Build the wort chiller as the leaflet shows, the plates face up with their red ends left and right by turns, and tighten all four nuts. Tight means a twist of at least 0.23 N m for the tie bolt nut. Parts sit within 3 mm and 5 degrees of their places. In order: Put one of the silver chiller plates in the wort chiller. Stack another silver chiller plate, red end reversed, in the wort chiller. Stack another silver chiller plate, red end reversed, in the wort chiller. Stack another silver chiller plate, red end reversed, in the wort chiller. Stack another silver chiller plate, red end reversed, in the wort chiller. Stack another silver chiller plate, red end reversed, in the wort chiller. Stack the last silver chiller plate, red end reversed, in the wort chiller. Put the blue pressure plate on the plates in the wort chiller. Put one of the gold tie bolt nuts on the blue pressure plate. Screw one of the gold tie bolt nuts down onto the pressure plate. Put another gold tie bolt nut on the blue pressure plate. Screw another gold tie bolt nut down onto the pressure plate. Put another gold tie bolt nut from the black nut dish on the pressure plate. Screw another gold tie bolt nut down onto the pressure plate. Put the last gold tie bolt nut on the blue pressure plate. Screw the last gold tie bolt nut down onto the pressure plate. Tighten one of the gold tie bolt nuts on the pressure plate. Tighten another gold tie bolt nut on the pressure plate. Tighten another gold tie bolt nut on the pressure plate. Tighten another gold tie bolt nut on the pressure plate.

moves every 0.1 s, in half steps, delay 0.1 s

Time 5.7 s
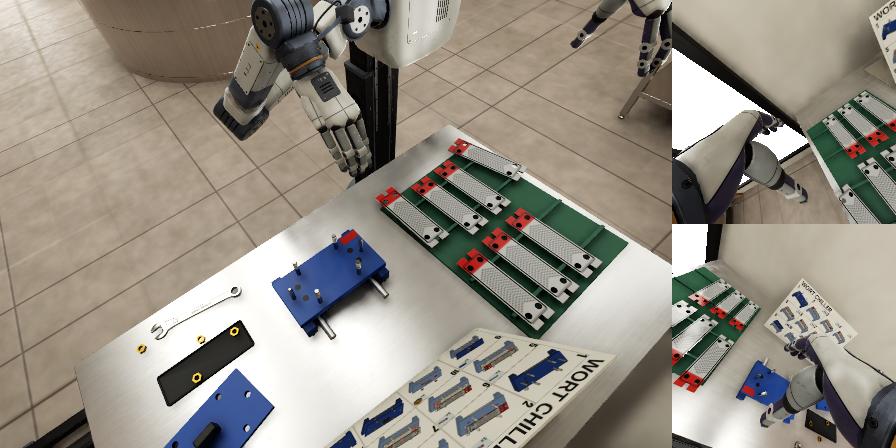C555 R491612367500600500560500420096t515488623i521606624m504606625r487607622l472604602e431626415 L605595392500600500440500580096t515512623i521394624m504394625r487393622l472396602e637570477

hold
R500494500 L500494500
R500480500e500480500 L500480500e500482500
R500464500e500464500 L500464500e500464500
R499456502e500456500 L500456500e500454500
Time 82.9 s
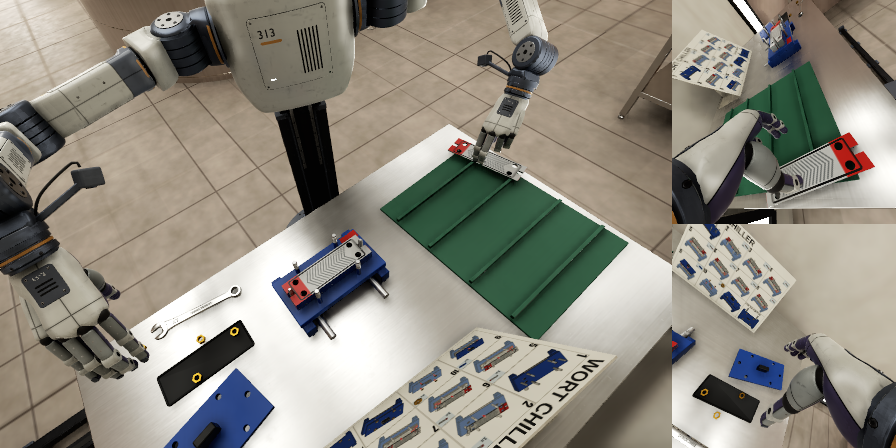C555 R413615289500600500560500420096t515488623i521606624m504606625r487607622l472604602e349593368 L579669418500600500561500579070t515496624i523411626m506410625r490460566l478462559e585591509

hold
hold
hold
hold
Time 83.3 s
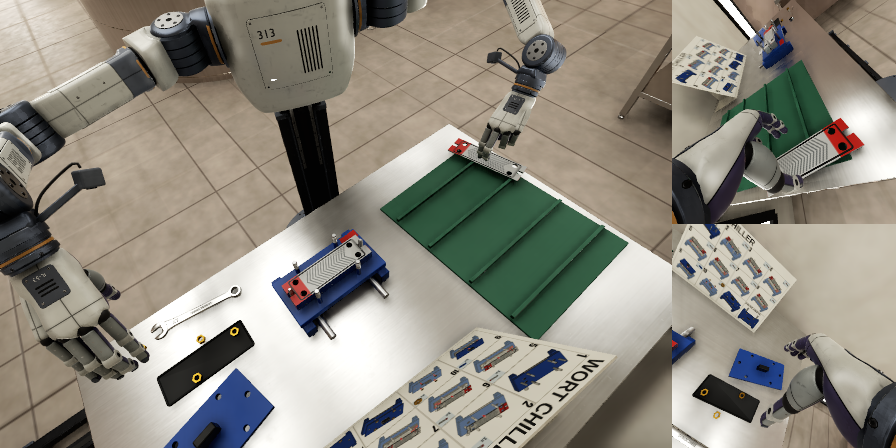C555 R413615289500600500560500420096t515488623i521606624m504606625r487607622l472604602e349593368 L582670420500600500565500576070t515496624i523411626m506410625r490460566l478462559e584592510

L499516504
L498532506
L498544506
L499548504
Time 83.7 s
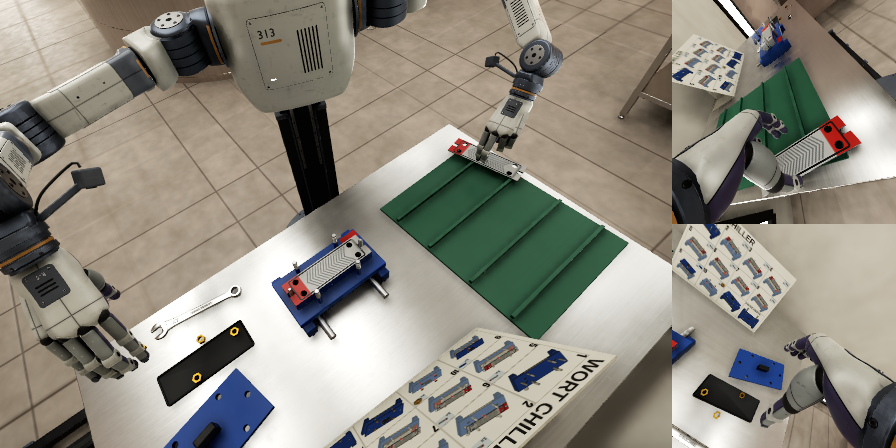C555 R413615289500600500560500420096t515488623i521606624m504606625r487607622l472604602e349593368 L582674421500600500565500576070t515496624i523411626m506410625r490460566l478462559e585592510

L501542503
L500530500
L500516500
L500506500
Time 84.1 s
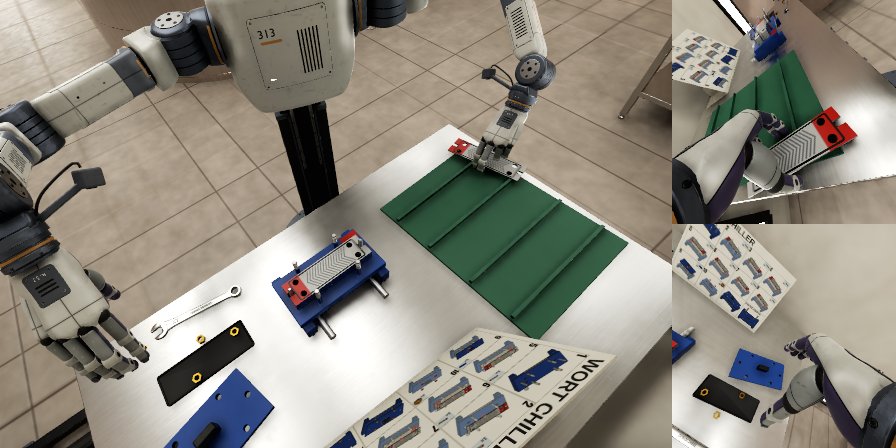C555 R413615289500600500560500420096t515488623i521606624m504606625r487607622l472604602e349593368 L582682421500600500565500576070t515496624i523411626m506410625r490460566l478462559e587593506

hold
hold
Lt500490500i500510500m500510500
Lt500496500i500501500m500502500l501499500
Lt500497500i500502500m500503500l501499501
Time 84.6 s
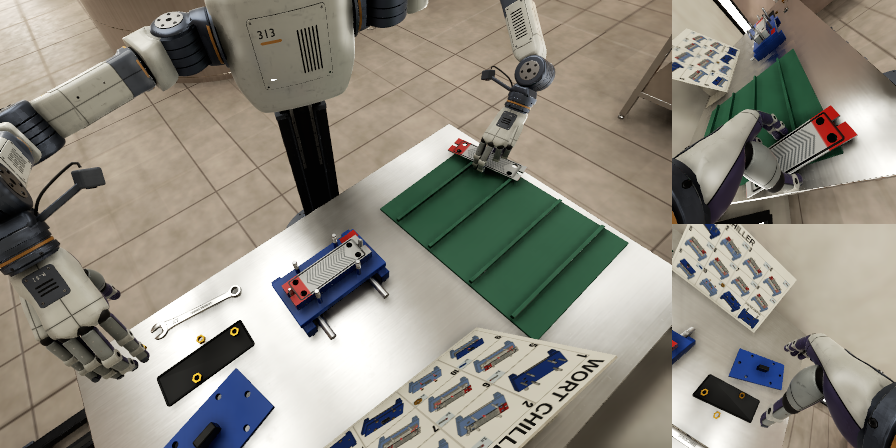C555 R413615289500600500560500420096t515488623i521606624m504606625r487607622l472604602e349593368 L582682421500600500565500576060t515491625i523416626m506416625r490460566l478461559e587593506

Lt500496500i500504500m500504500
Lt500496500i500504500m500505500
Lt500496500i500504500m500504500
Lt500498500i500500499m500501500
Lt500494499i500502499m500503499r500500498l500500498
Lt500491499i500503500m500504499r500500497
Lr500500497l500500497
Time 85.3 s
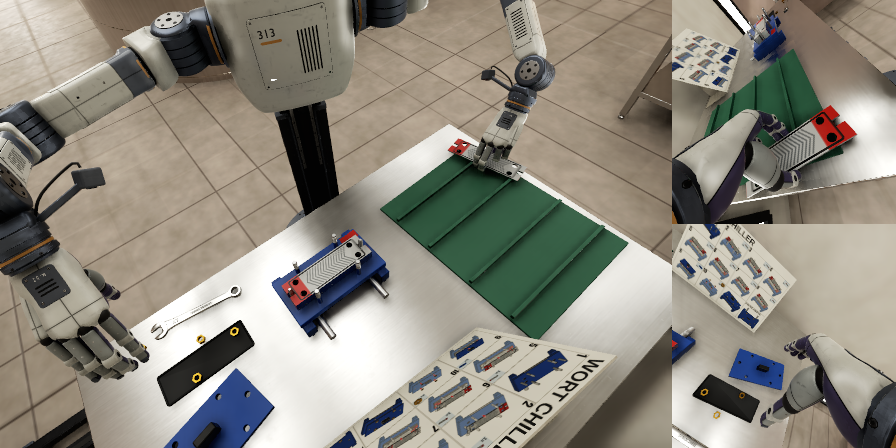C555 R413615289500600500560500420096t515488623i521606624m504606625r487607622l472604602e349593368 L582682421500600500565500576055t515488624i523418625m506418625r490460565l479461559e587593506

L500488500t500491499i500505500m500506499r500500497
L500466500r500500497l501500498
L492442493500504500500r500500497l501499498
L477424480500510500500e496500507
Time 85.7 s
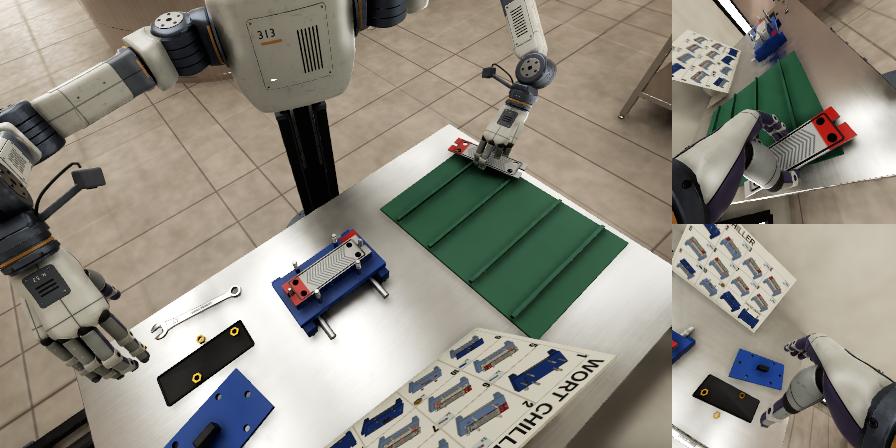C555 R413615289500600500560500420096t515488623i521606624m504606625r487607622l472604602e349593368 L582679421500600500565500576054t515488624i524418625m506419625r490460562l479460556e586592507

L459416466500520500500r500500497l500500498e507504492
L440418451500530500500e521506469
L425430438502538501500r500499498l500500498
L413448425502542501500
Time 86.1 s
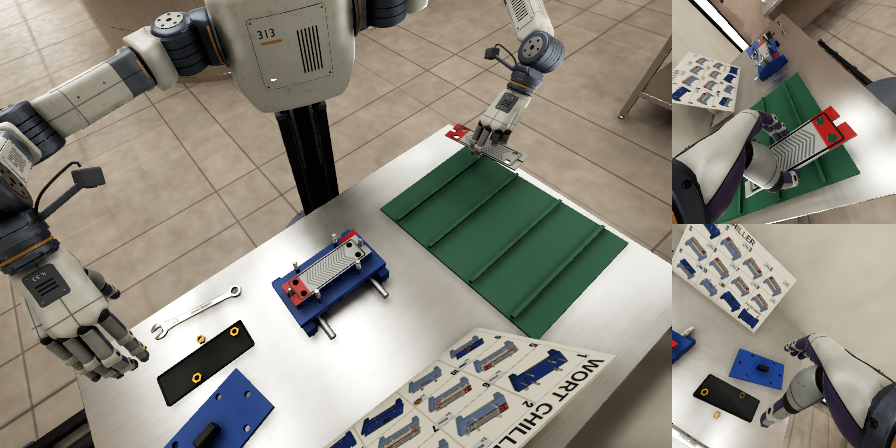C555 R413615289500600500560500420096t515488623i521606624m504606625r487607622l472604602e349593368 L574663415500600500575500567054t515488624i524419625m506419625r490460558l479460554e587592506

L404468420500546500500
L400486419500548500500r499499499l500499499
L400496419500548500500
L400500419499548502500
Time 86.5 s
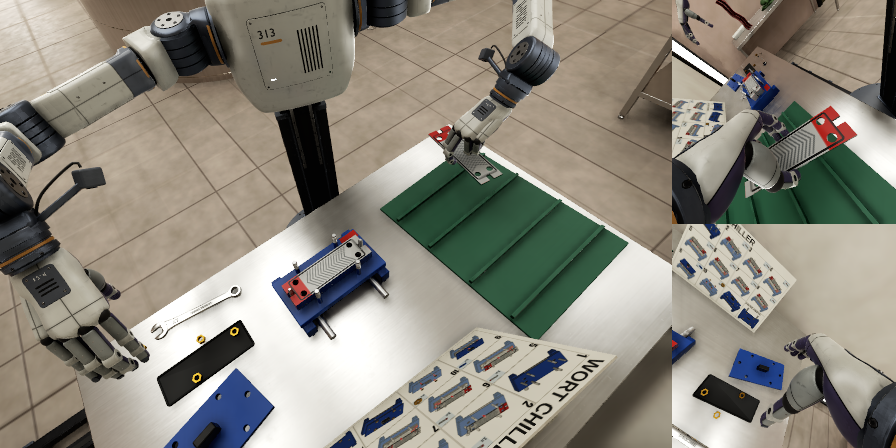C555 R413615289500600500560500420096t515488623i521606624m504606625r487607622l472604602e349593368 L555656400501600500592499540054t515488624i524419625m506419625r490459557l479459552e597593484

L399500417499550502500t501491500r500499499l500499499
L400502419500550500500e495500328
L399502417500550500500e476500326
L399500417498548499500e461500336
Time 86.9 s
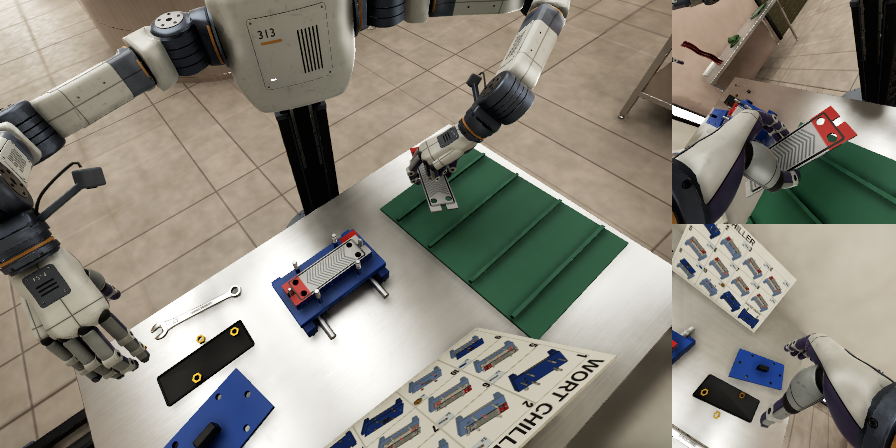C555 R413615289500600500560500420096t515488623i521606624m504606625r487607622l472604602e349593368 L535656384500600501600500506054t516488624i524419625m506419625r490458556l478458551e600594450

L398500419497548501500e441506340
L398498419499550502500e424506345
L400500419500550500500e410506355
L400502419498548499500e398510368
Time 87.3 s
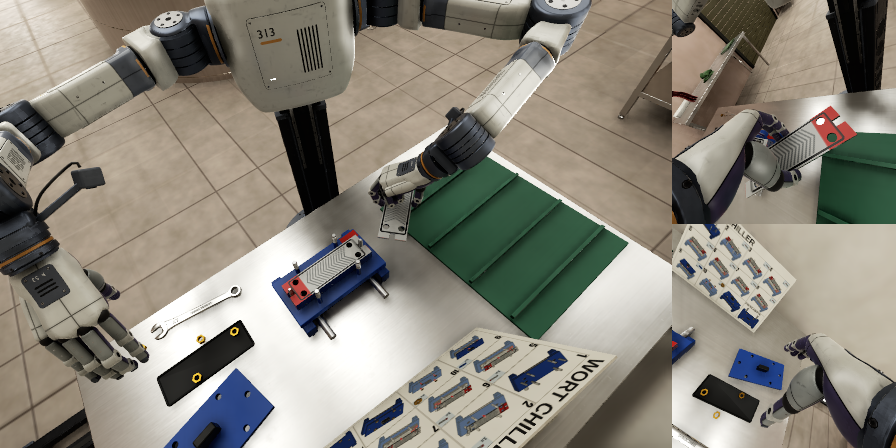C555 R413615289500600500560500420096t515488623i521606624m504606625r487607622l472604602e349593368 L514656367500600501596500471054t516488625i524419625m506419625r490458556l478458551e588594416

L398500419498548499500e384510378
L399500421500548500500e368512388
L403500422500548500500e361508404
L410500429498544499500e359506423
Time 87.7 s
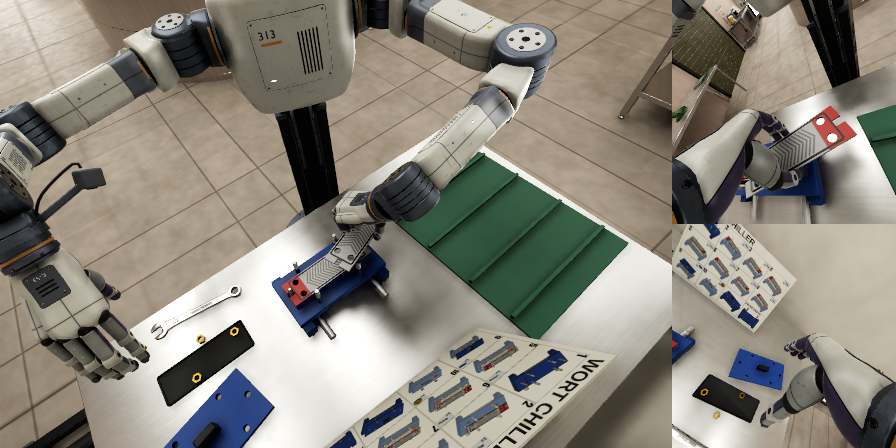C555 R413615289500600500560500420096t515488623i521606624m504606625r487607622l472604602e349593368 L494656350500600501580500440054t516488625i524419625m506419625r490458556l478458551e565596391

L426500442498536499500e377506445
L447500457498526499500e402504464
L470500476498514499500e441502481
L489500490e475498492
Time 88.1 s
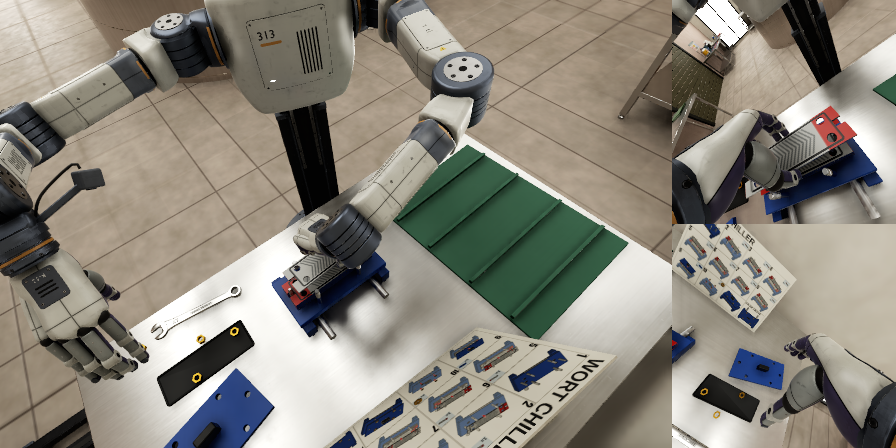C555 R412615289500600500560500420096t515488623i521606624m504606625r487607622l472604602e349594368 L478657338500600501562500421054t516488625i524419625m506419625r490458556l478458551e539598378

L499500497
hold
hold
L498516499500502500500
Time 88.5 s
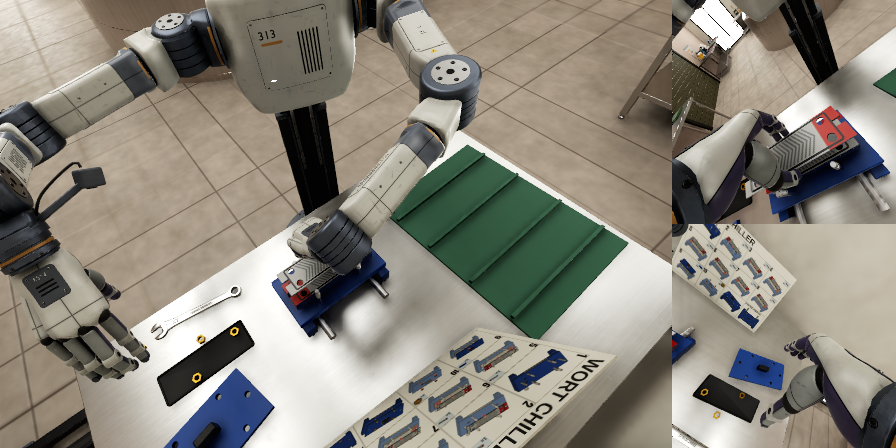C555 R413615289500600500560500420096t515488623i521606624m504606625r487607622l472604602e349594368 L477656337500600500560500420054t516488625i524419625m506419625r490458556l478458551e536598377

L497534501
L499546502500502500500
L500546500
L500542500
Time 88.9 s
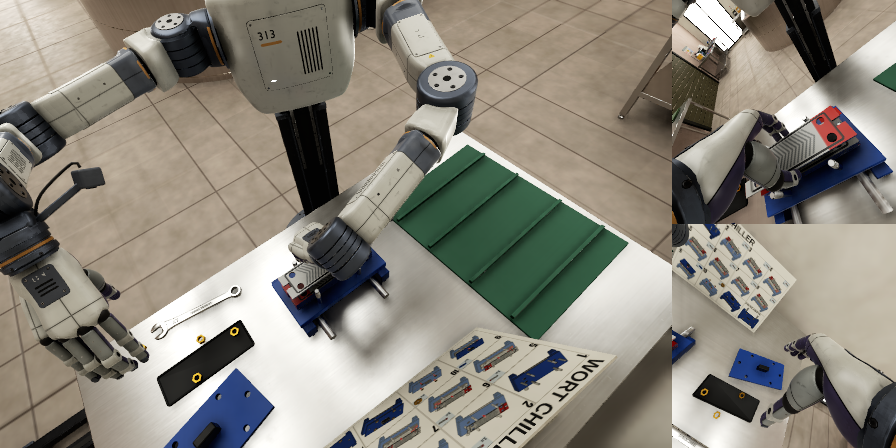C555 R413615289500600500560500420096t515488623i521606624m504606625r487607622l472604602e349594368 L476662337500600500559500419054t516488625i524419625m506419625r490458556l478458551e535601377

L500530500
L500516500
hold
hold
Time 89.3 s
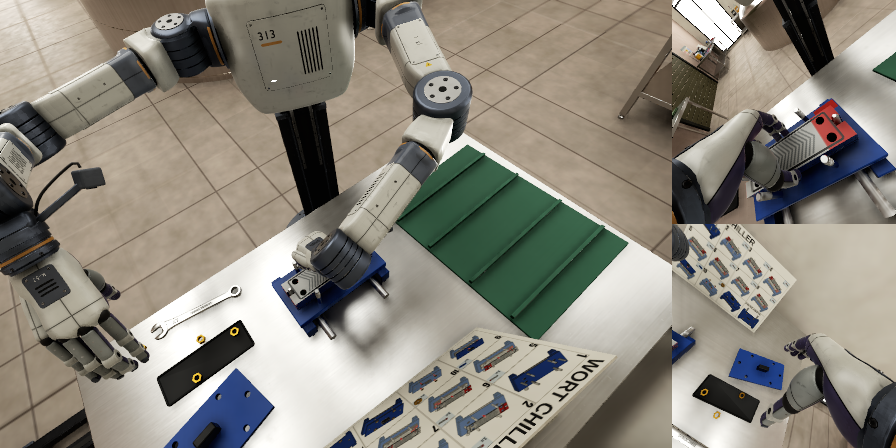C555 R413615289500600500560500420096t515488623i521606624m504606625r487607622l472604602e349594368 L476668337500600500559500419054t516488625i524419625m506419625r490458556l478458551e534605378

hold
Rr500499500
Ri501500500m501500500r500480501l501492504
Ri502500500m502500500r501448487l503463506
Ri502500500r502438457l507439486
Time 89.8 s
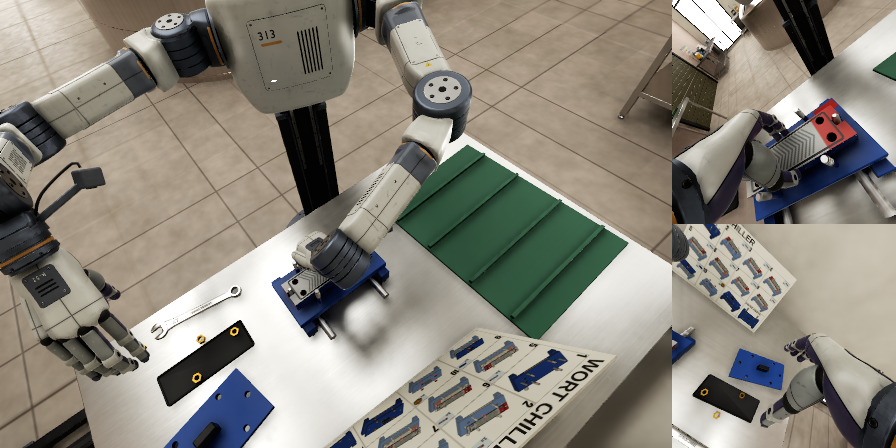C555 R413615289500600500560500420096t515488623i522605624m505606625r488593623l473598605e349594368 L476668337500600500559500419054t516488625i524419625m506419625r490458556l478458551e534605378

Rr502460448l506448460
Rr502488462l504475456
Rr501499488l500497475
Rr500500498l500500492
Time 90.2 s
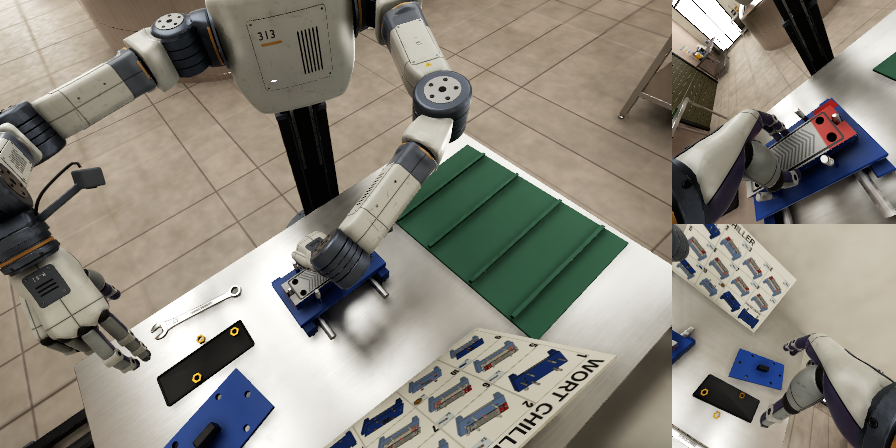C555 R413615289500600500560500420096t515488623i523606624m506606625r490540569l479538567e349594368 L476668337500600500559500419054t516488625i524419625m506419625r490458556l478458551e534605378

Rt500505501i500493501m500494500r500500497l500501495 Lt500493500i499503500m500504500r500499500
Rt500512501i500485501m500488500 Lt500498500i500501500m500501500r500499500
Rt500513501i501486501m500488500 Lt500501500i500499500m500499500r500501500
Rt500513500i501489500m500488500 Lt500503500i500497500m500497500r500501500
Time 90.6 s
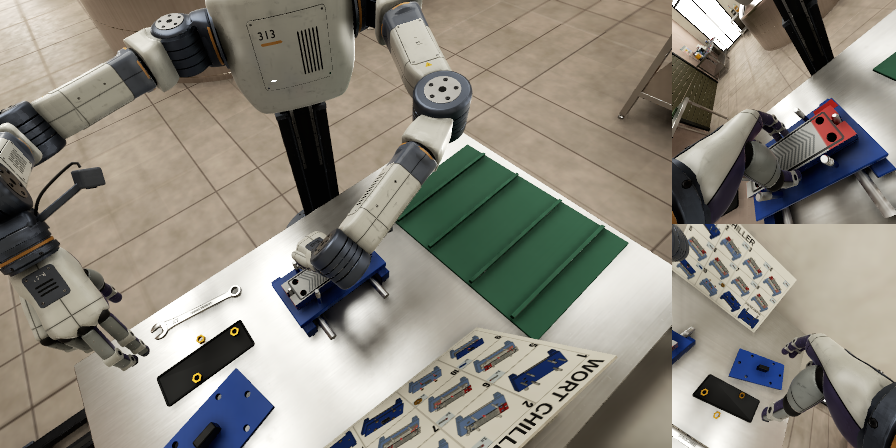C555 R413615289500600500560500420084t515497624i523594626m506597625r490540566l478539560e349594368 L476668337500600500559500419055t516488625i524418625m506418625r490457556l478458551e534605378

Rt500512500i500489500m500488500 Lt500505500i500495500m500495500
Rt500513500i500489500m500488500 Lt500507500i500493500m500493500r500501504l501502502
Rt500512500i500489500m500488500 Li500495500m500495500l500501503
Rt500511500i500488500m501488500 Lt500502500r500501507l501502505
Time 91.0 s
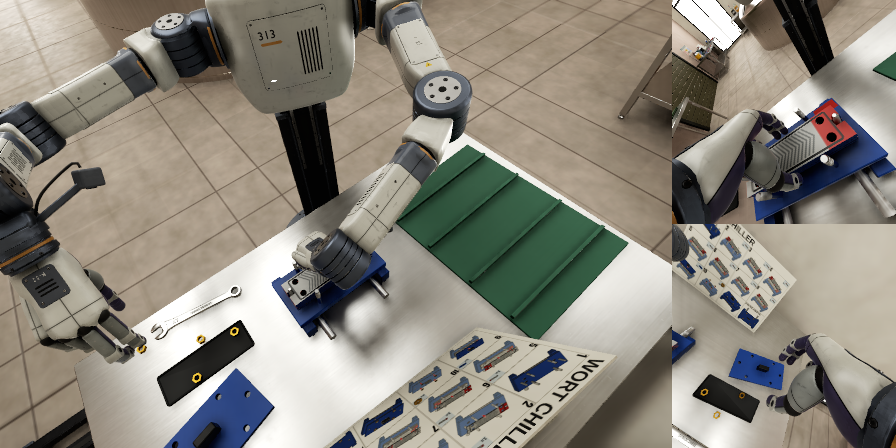C555 R413615289500600500560500420054t515512624i524580626m506582625r490540566l478539560e349594368 L476668337500600500559500419067t516495625i524412625m506412625r490459558l478459552e534605378

Rt500510500i500494500m501489500 Ll500501503
Rt500503500i500495500m500495500 Lr500500504
Rt500503500m500497500 Ll500500502
Rt500501500 Lr500500502
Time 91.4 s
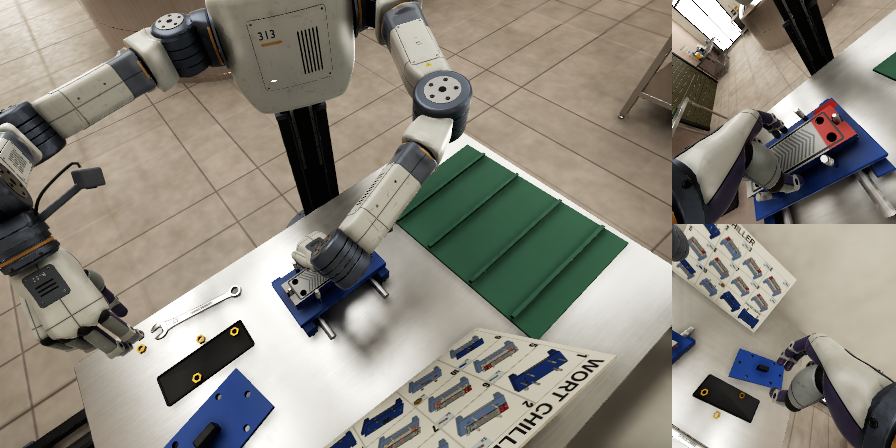C555 R413615289500600500560500420035t515522624i524571626m506571625r490540566l478539560e349594368 L476668337500600500559500419070t516495625i524411625m506411625r490460564l478460556e534605378

Rt500507499i499495499m500495499r500500499l501500499
Rt500502499i500498499m500498499r499500500l501500500 Ll500500502
Rt500501500i500501500m500501500r500500501
Rt500498501r500500501 L500498500
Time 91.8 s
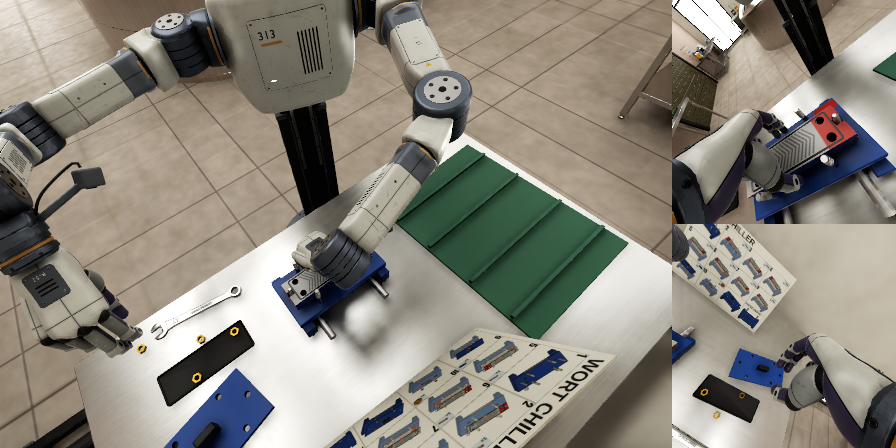C555 R413615289500600500560500420027t515526624i523567625m506567625r490540566l479539559e349594368 L476668337500600500559500419069t516495625i524411625m506411625r490460566l478460559e534605378

L500494500
L500474500e504480499
R501504498 L503448503500498500500e516466501
R504520489500498500500 L520424515500486500500e555456512
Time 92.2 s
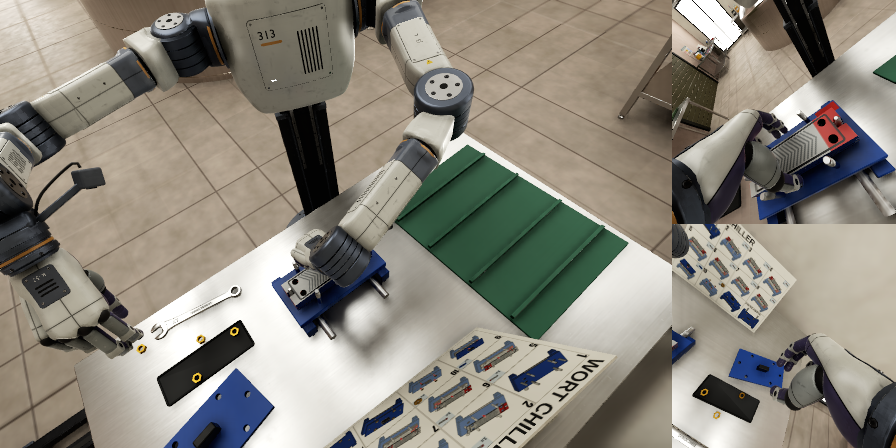C555 R413615289500600500560500420031t515524625i524569625m507570625r490540566l479539560e349593368 L476665337500600500559499419069t516495625i524411625m506411625r490460566l478460559e534603378

R508542475500494500500 L544412533500470500500e598452528
R515566461500490500500 L578420553500448500500e645452558
R520584450499488502500 L601438571501432503500e672458593
R520592444499486502500 L614448583501422503500
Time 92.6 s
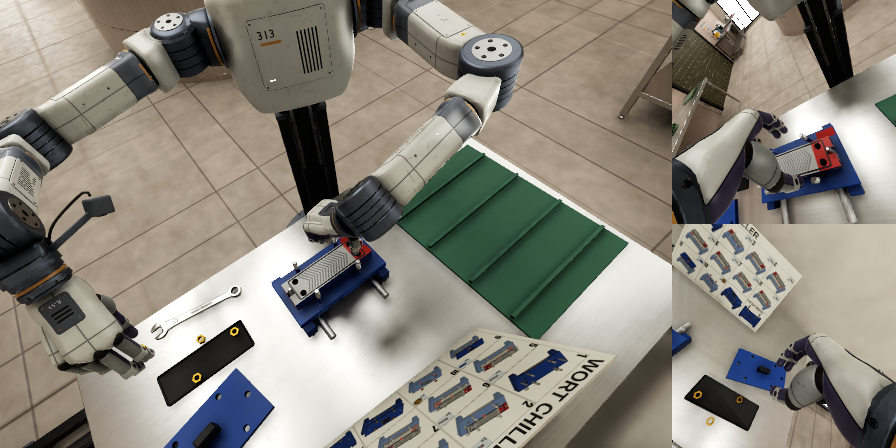C555 R414625283500600500564500423031t515524625i524569625m507570625r490540566l479539560e352596366 L487649344501600499578498437069t516495625i524411625m506411625r490460566l478460559e552594383

R520594444500486500500 L614450590501418503500
R519596443500488500500 L612450589501418503500e637466662
R518594445498488499500 L609450586502420501500
R517594442498486499500 L611450584502420501500
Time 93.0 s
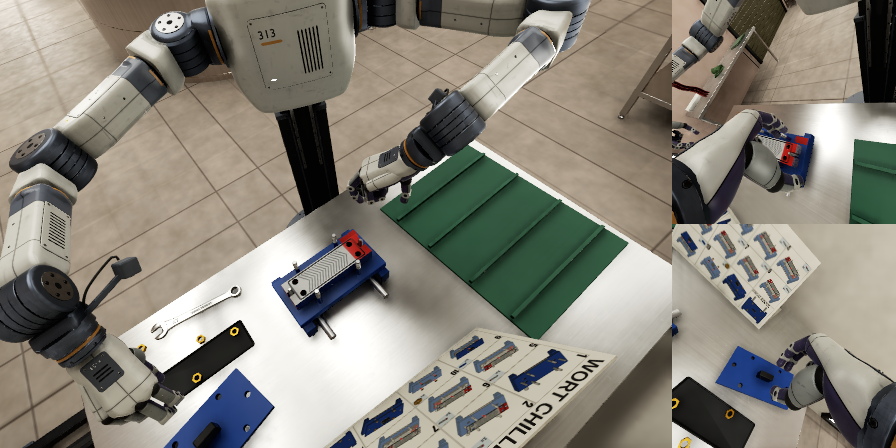C555 R419644271500600501571501429031t515524625i524569625m507570625r490540566l479539560e362603359 L510639362500600499599500489070t516495625i524411625m506411625r490460566l478460559e585587411

R515588446498488499500 L611450584502422501500
R514572458499490502500 L607454579502426501500
R510550470497494501500 L595458571500434500500t499500500
R506524483 L571468554500450500500
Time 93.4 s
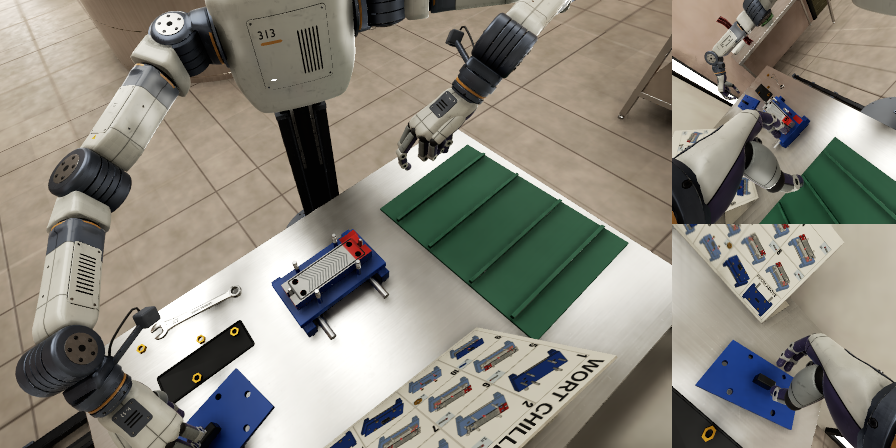C555 R422661262500600501576501435031t515524625i524569625m507570625r490540566l479539560e377610353 L532629378500600500591500541070t516495625i524411625m506411625r490460566l478460559e600585449

L547478536502464501500
R499500497500500500500 L522490518503482499500
L509496505
hold
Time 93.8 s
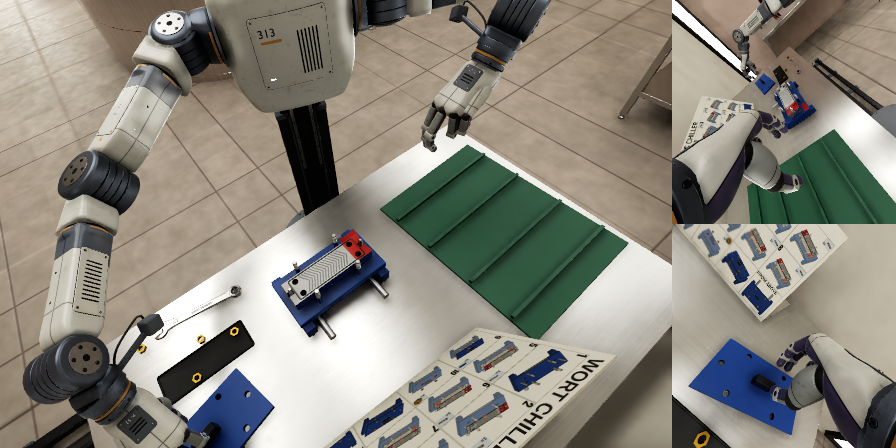C555 R422662260500600500577500436031t515524625i524569625m507570625r490540566l479539560e381611352 L540625385500600500580500560070t515496625i524411625m506411625r490460566l478460559e600588467

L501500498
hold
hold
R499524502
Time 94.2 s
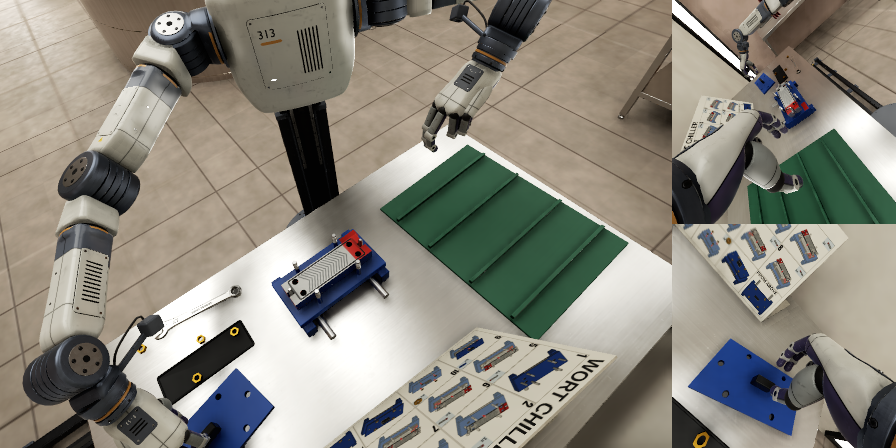C555 R422662260500600500577500436031t515524625i524569625m507570625r490540566l479539560e381611352 L541625385500600500580500560070t515496625i524411625m506411625r490460566l478460559e600588467

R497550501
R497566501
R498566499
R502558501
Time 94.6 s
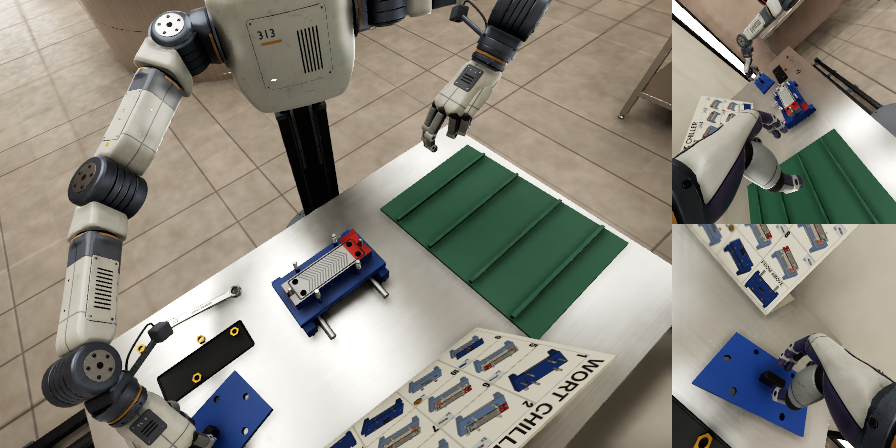C555 R422672260500600500577500436031t515524625i524569625m507570625r490540566l479539560e383614352 L541625384500600500580499560070t515496625i524411625m506411625r490460566l478460559e600588467

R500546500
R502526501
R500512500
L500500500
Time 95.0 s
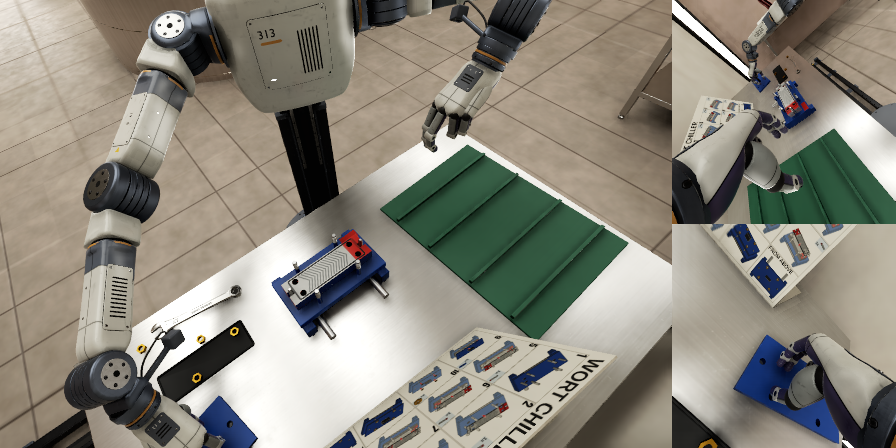C555 R422680260500600500577500436031t515524625i524569625m507570625r490540566l479539560e387618352 L541625384500600500580499560070t515496625i524411625m506411625r490460566l478460559e600588467

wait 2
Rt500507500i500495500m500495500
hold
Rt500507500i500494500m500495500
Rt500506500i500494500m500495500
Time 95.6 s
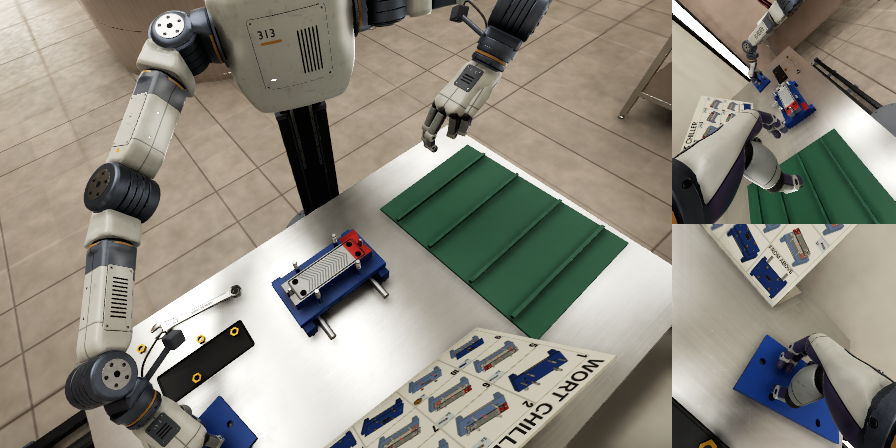C555 R422680260500600500577500436022t515529625i524566626m507566625r490540566l479539560e387618352 L541625384500600500580499560070t515496625i524411625m506411625r490460566l478460559e600588467

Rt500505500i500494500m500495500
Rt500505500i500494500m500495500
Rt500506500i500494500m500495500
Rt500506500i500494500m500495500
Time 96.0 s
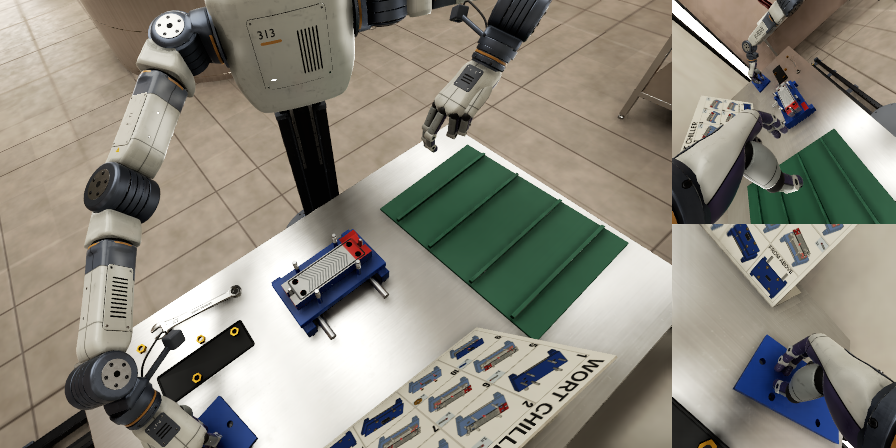C555 R422680260500600500577500436009t515535625i524558626m507560625r490540566l479539560e387618352 L541625384500600500580499560070t515496625i524411625m506411625r490460566l478460559e600588467

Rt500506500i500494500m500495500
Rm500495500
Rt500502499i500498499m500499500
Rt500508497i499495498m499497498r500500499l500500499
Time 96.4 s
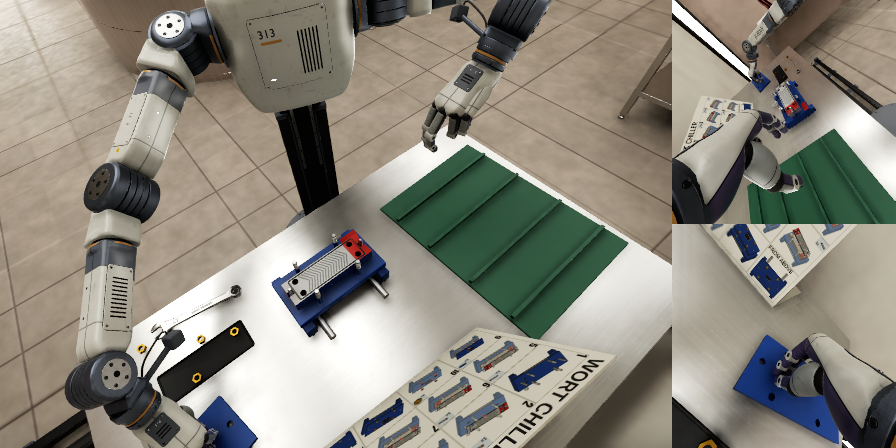C555 R422680260500600500577500436000t515542625i524552626m507554625r490540566l479539560e387618352 L541625384500600500580499560070t515496625i524411625m506411625r490460566l478460559e600588467

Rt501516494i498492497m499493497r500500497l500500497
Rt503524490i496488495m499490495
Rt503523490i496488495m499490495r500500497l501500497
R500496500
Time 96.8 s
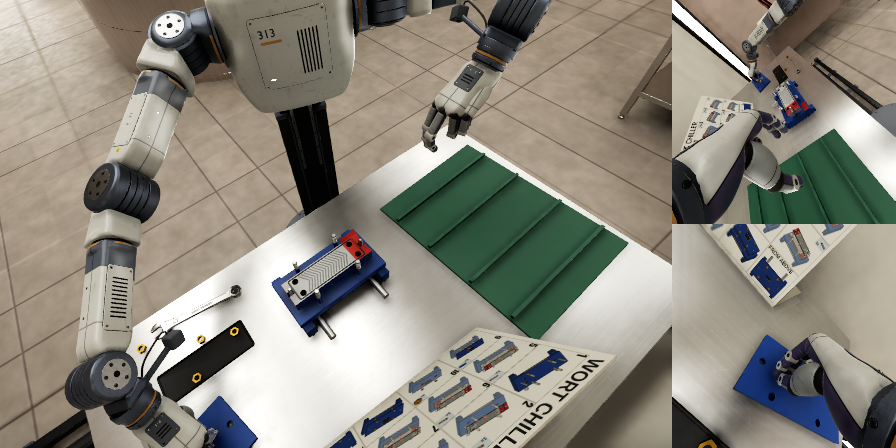C555 R422680260500600500577500436000t515546624i524551626m506552625r490540564l479539557e387618352 L541625384500600500580499560070t515496625i524411625m506411625r490460566l478460559e600588467

R500482500t503511494i499496497m500497497l501500500
R500466500t502492500i501508501m501508500r500500502l500500502e482480498
R498452499t501482501i502516500m501514500l500500503
R497446501t500478502i501513501m501514502r500500502l500500502
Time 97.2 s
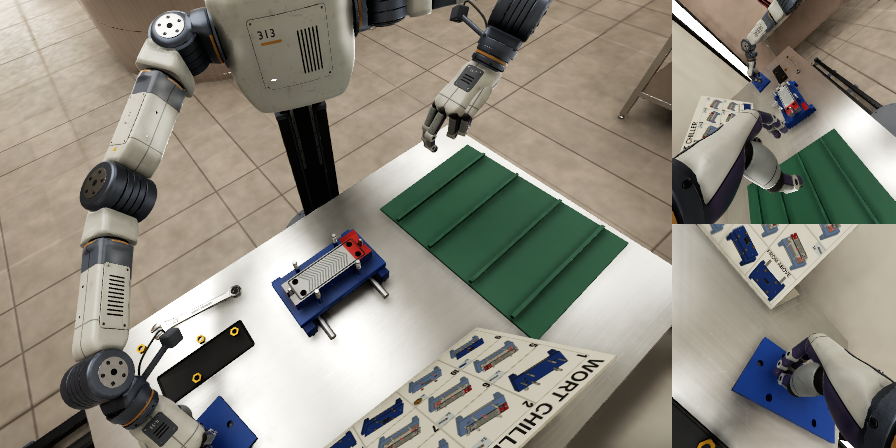C555 R422677260500600500577500436000t515546623i523553625m505554624r490540563l479539557e385617352 L541625384500600500580499560070t515496625i524411625m506411625r490460566l478460559e600588467

R500450500i500511499m501511501r500500502l500500502
R500464500t500493500
R503480499
R500492500
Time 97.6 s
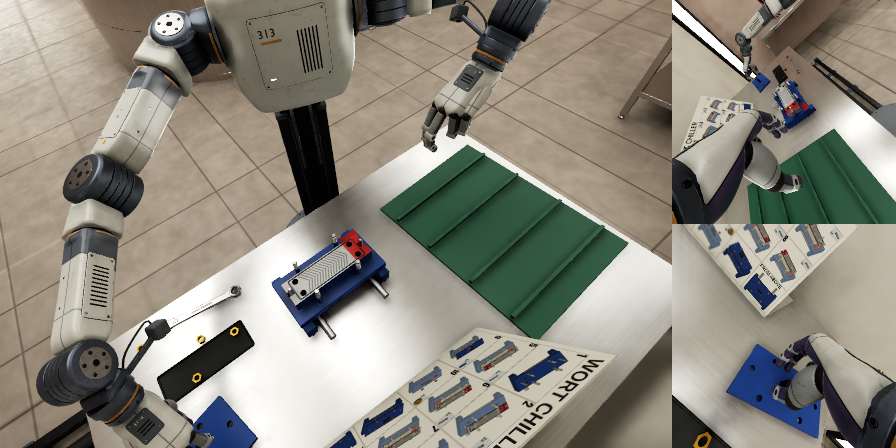C555 R422667260500600500577500436029t515525624i524568625m506569625r490540566l479539559e382612352 L541625384500600500580499560070t515496625i524411625m506411625r490460566l478460559e600588467

hold
hold
hold
B502496501
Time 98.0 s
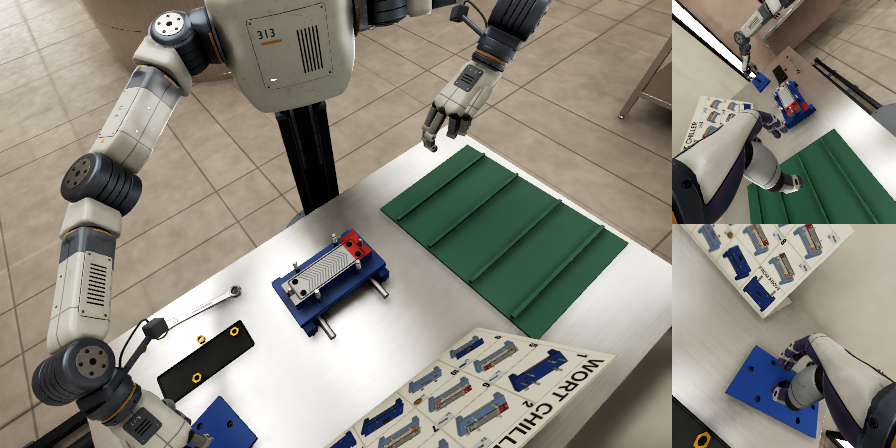C555 R422666260500600500577500436030t515525624i524569625m506570625r490540566l479539560e381612352 L541625384500600500580499560070t515496625i524411625m506411625r490460566l478460559e600588467

B506484505
B511470510
B515462513
B515463513
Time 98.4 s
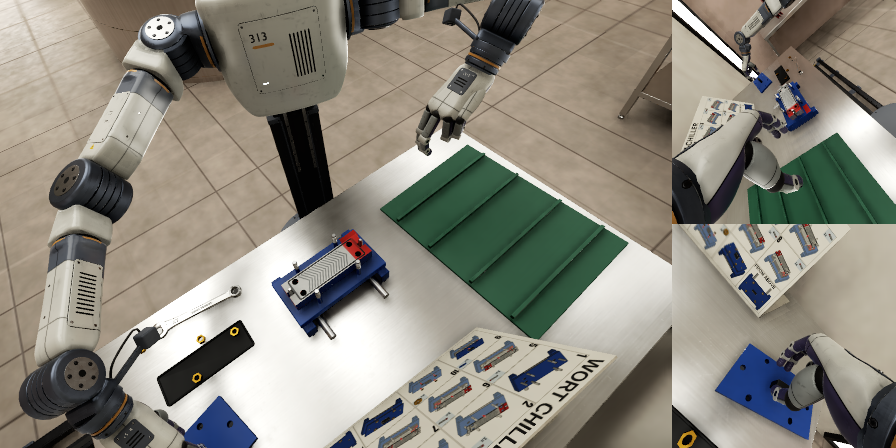C555 R419665255500600500578500438030t515525624i524569625m506570625r490540566l479539560e378612347 L536625381500600500579500561070t515496625i524411625m506411625r490460566l478460559e595588465

B510474509
L507502504499500502500
hold
hold
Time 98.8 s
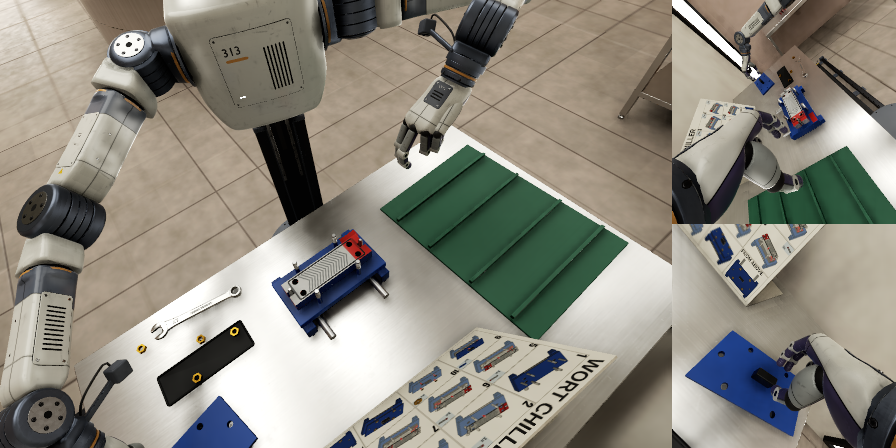C555 R414667246500600500579500439030t515525624i524569625m506570625r490540566l479539560e371612337 L527625375500600501578499563070t515495625i524411625m506411625r490460566l478460559e584588461

hold
hold
hold
hold
